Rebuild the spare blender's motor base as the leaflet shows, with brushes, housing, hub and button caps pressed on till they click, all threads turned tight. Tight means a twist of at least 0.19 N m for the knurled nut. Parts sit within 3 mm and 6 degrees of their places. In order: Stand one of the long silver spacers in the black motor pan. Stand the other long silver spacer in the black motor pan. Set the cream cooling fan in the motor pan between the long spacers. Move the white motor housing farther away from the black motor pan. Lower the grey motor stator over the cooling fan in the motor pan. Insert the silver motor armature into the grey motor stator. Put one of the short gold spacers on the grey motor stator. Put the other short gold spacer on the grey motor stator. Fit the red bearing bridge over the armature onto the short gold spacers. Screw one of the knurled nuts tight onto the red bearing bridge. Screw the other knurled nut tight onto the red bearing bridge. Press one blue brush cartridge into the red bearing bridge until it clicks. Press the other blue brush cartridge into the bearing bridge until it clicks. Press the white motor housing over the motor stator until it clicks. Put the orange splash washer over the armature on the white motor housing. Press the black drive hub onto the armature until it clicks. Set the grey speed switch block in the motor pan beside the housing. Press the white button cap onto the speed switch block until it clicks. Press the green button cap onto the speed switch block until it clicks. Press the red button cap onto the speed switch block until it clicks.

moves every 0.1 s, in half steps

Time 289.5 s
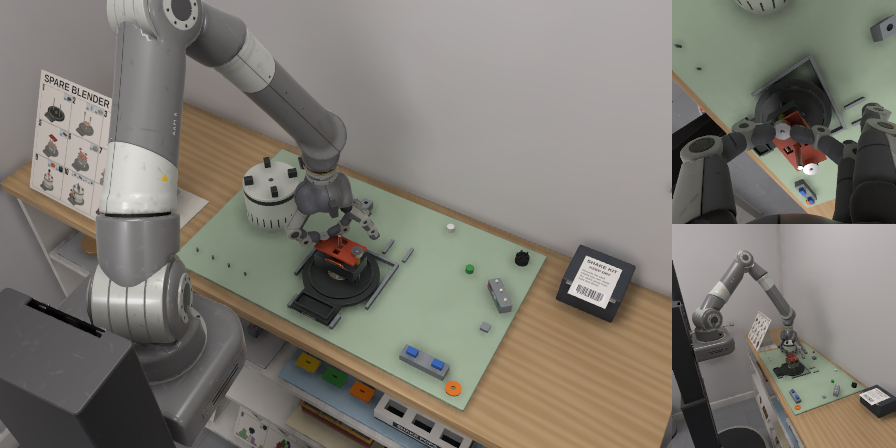C547 R489768493500600500594500534017t500478658i530608670m500517660r470598675e437620464

R502502499500552500500e472516517
R502502499500552500500r500497501
R500504500499548498500
R500504500500532500500
hold
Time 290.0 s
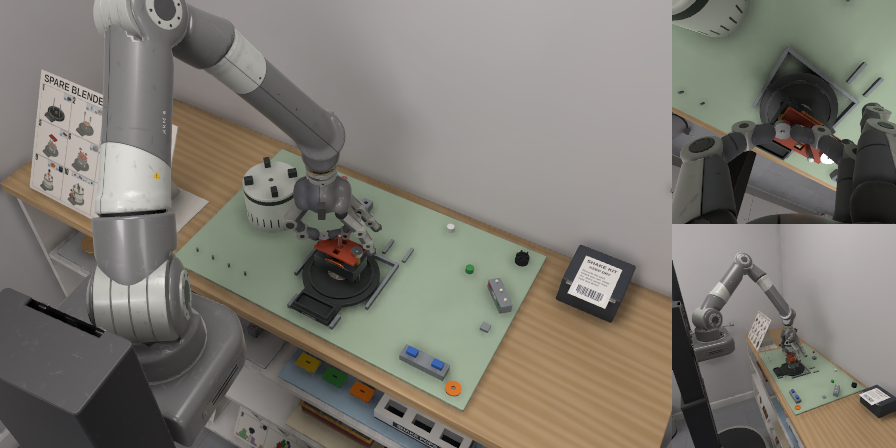C547 R489768493500600500600500497017t500477658i530608670m500518660r470595676e431623467

hold
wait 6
R500502500t500507497m500488495
Rt500500501m500499500r500500501
R500500500t500498500m500501500r500501500
R500498500t500497500m500503500r500499500
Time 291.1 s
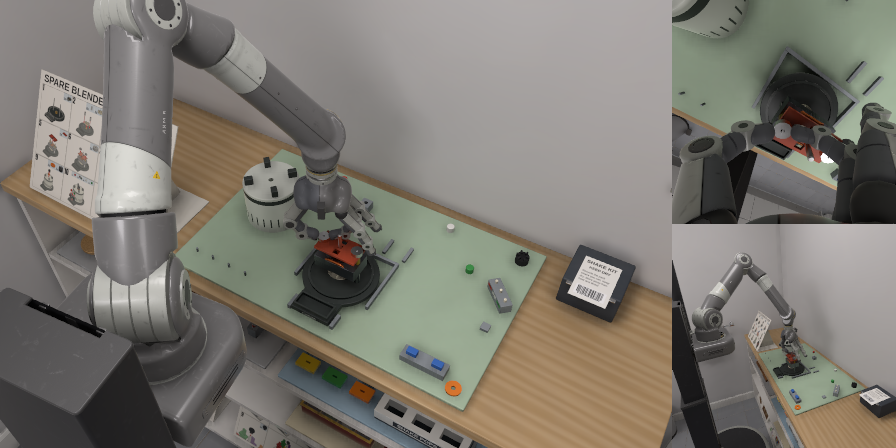C547 R489768493500600500600500497020t500476658i530608670m500519660r470596676e431623466

R500488500t500496500m500504500r500499500
R500474500t500494500i500505497m500507499r500508496
R500458500t500497500i500509493m500506500r500519490
R500450500i500512491m500503500r500520488
R502456499m500501500r500516489
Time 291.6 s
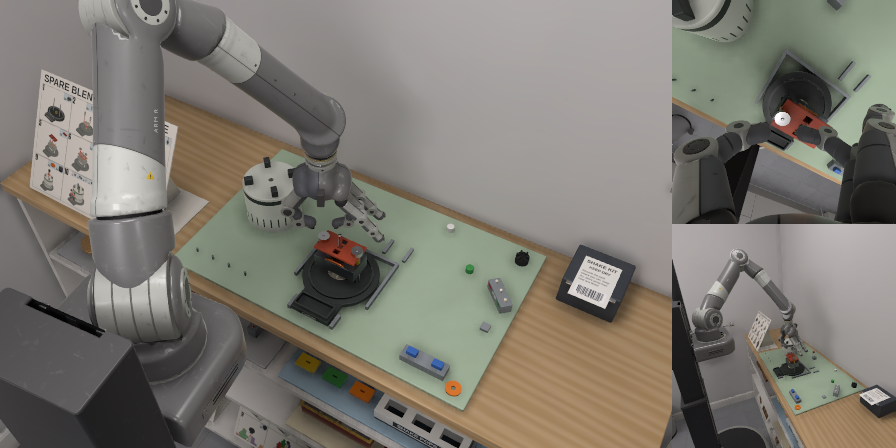C547 R489758493500600501600500497031t500472658i530615665m500525660r470613666e429618462

R500472500i500507494r500512490
R500488500t500501500i500505496r500509493
Ri500505496r500506495
Ri500505496
Ri500505496r500501499
